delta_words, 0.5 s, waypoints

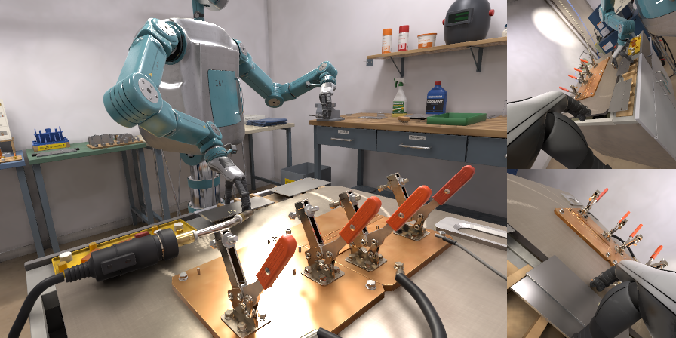R -64 305 820, 5 99 -9, 55 -10 -83, 96, tips 15 -9 124, 21 99 126, 4 103 126. L 286 112 1279, -3 98 -17, 16 18 97, 96, tips 15 12 123, 21 -106 124, 4 -106 125. Base. Camera 1119, -1 24 97, 100 6 0

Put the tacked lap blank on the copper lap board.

R down 4 tipaway 0 close 17t500512500i500494499m500490499 L right 1 B500500500
